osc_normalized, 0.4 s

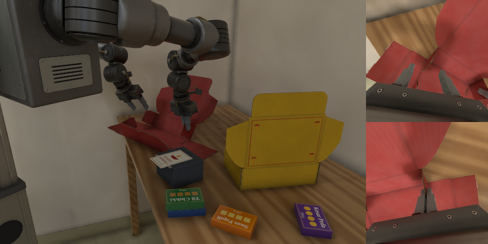R 585 -95 70, 24 -2 -97, -8 -100 0, 2. L 559 162 116, 57 -3 -82, 21 -96 18, 62. Base. Camera -267 -739 475, 74 58 -34, 62 -79 0

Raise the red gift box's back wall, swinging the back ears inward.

[-0.114, 0.011, -0.068, -0.039, -0.471, -0.012, 1.00, -0.147, 0.017, 0.020, -0.230, 0.330, 0.684, -0.13, 0.000, 0.000, 0.000]
